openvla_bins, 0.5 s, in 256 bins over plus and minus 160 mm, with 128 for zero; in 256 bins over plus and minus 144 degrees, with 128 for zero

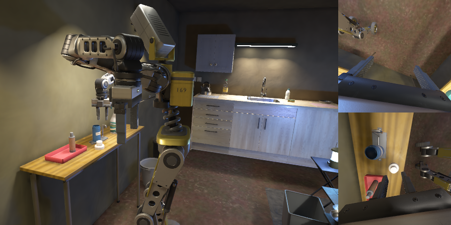R -406 34 1296, -4 98 22, 100 4 3, 36. L -106 48 556, -4 97 22, -8 22 -97, 110. Base. Camera 517, 4 -97 -22

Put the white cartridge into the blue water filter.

188 103 201 128 128 128 91 128 128 128 128 128 128 255 128 128 128
